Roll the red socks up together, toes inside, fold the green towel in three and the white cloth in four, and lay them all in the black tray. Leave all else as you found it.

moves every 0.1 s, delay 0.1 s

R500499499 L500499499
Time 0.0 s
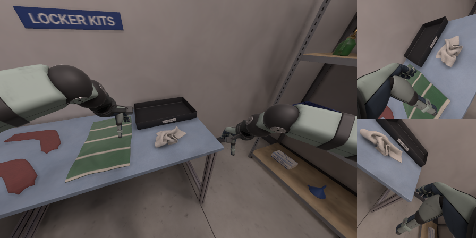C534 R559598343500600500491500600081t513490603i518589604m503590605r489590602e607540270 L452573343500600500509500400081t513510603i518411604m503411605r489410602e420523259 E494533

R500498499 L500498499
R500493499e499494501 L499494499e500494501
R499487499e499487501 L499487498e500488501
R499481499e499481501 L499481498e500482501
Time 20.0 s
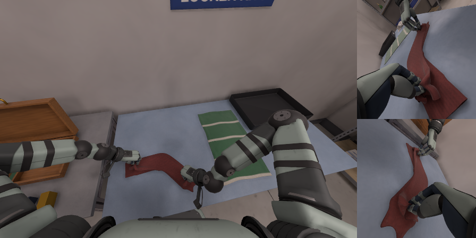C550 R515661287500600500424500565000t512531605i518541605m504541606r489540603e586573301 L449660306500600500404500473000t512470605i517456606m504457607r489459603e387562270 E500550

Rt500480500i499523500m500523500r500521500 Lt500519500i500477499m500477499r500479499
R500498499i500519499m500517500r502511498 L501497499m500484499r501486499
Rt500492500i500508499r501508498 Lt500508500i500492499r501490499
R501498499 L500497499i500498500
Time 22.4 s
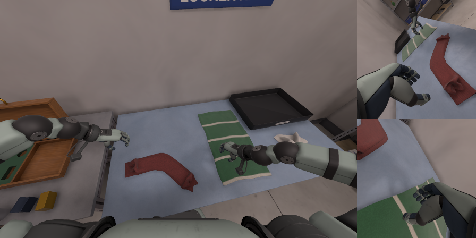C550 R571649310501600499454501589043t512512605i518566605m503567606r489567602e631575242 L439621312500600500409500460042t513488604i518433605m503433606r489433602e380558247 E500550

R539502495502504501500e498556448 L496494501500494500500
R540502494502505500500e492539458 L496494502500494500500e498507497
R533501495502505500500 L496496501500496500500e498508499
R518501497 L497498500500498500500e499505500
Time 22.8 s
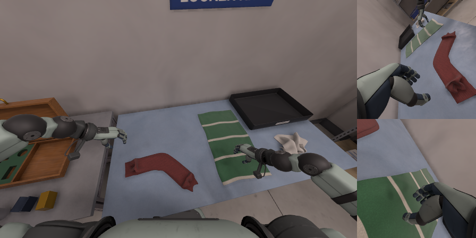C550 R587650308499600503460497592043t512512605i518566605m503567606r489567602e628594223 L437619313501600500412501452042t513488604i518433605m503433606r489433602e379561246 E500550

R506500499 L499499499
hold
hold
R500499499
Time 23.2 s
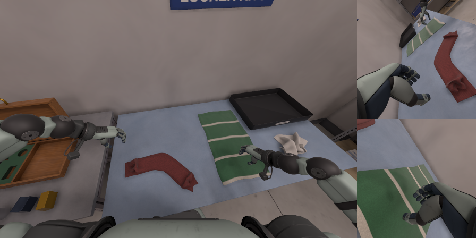C550 R590650307499600503461497592043t512512605i518566605m503567606r489567602e628594222 L437619313501600500413500451042t513488604i518433605m503433606r489433602e379562246 E500550

hold
hold
L499500499
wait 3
B495503506
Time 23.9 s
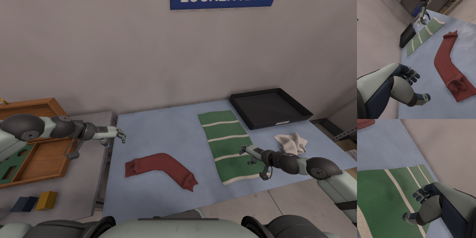C550 R590650307499600503462497592043t512512605i518566605m503567606r489567602e628595222 L437619313500600500413500451042t513488604i518433605m503433606r489433602e379562246 E500550

B486509519
B474516534
B463522548
B453526560
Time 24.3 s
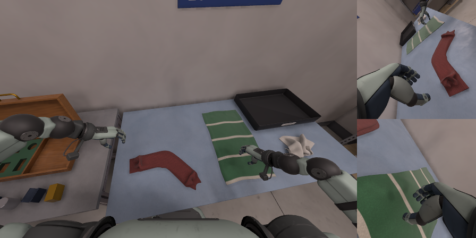C551 R589651306499600503461497592043t512512605i518566605m503567606r489567602e624595220 L436619312500600500413500451042t513488604i518433605m503433606r489433602e375562238 E500550

B448529567
B444531571
B445531571
B448529567
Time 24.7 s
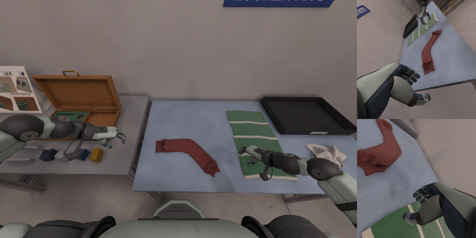C550 R590650307499600503461497592043t512512605i518566605m503567606r489567602e626595222 L437619313501600500413501451042t513488604i518433605m503433606r489433602e376562239 E500550

B454526559
B462521548
B474515535
B486508519
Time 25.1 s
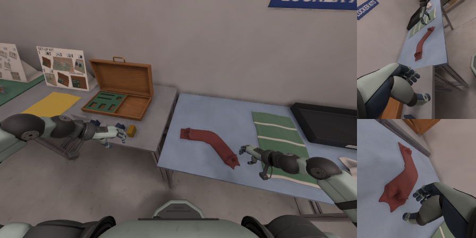C550 R591650308499600503462497592043t512512605i518566605m503567606r489567602e629595224 L437619314501600500413501451042t513488604i518433605m503433606r489433602e379562245 E500550

hold
hold
hold
hold
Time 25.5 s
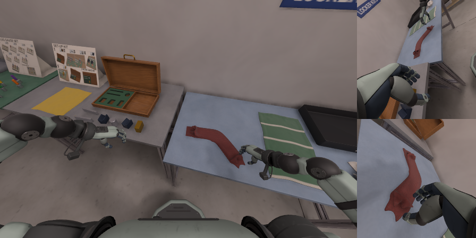C550 R590650307499600503462497592043t512512605i518566605m503567606r489567602e627594222 L437619313500600500413500451042t513488604i518433605m503433606r489433602e378561246 E500550

hold
hold
hold
hold
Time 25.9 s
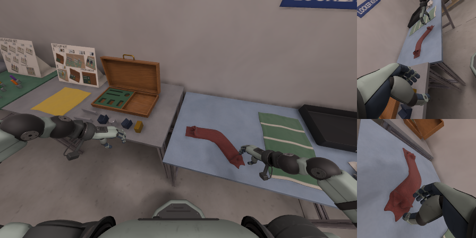C550 R590650307499600503461497592043t512512605i518566605m503567606r489567602e628595222 L437619313501600500413501451042t513488604i518433605m503433606r489433602e379562246 E500550

R497508503501500501500t500499500i500501500m500501500r500501500
R494517506t500498500i500503500m500502500r500503500
R492525508502499501500
R491527509503499501500e502497514
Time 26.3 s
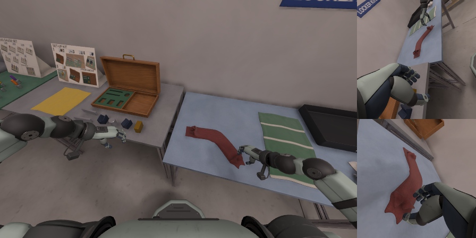C550 R588655309498600504461495592045t512511605i518568605m503568606r489569602e628593225 L437619313500600500413500451042t513488604i518433605m503433606r489433602e379562246 E500550

R494523506e501500511
R497516503e500502507
R499511500e500502503
R500507499
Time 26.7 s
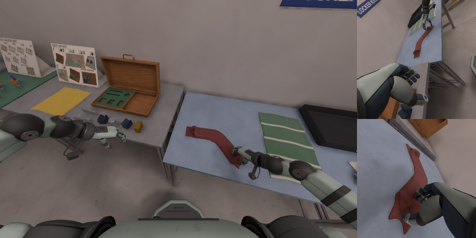C550 R586664312497600506461493592047t512510605i518569605m503569606r489570602e629594228 L437619313500600500413500451042t513488604i518433605m503433606r489433602e379562246 E500550

R500504499
hold
Rt501500500
hold
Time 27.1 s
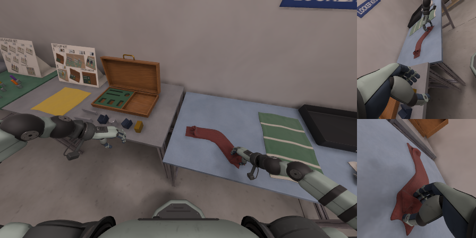C550 R586665312498600507461493592047t512509604i518569605m503569606r489570602e629593229 L437619313501600500413501451042t513488604i518433605m503433606r489433602e379562246 E500550

Rt501503500i500498500m500498500r500498500
Rt500505500i500495500m500495500r500495500
Rm500495500
Rt500505500i500495500m500494500r500495500
Rt500505500i500495500m500494500r500495500
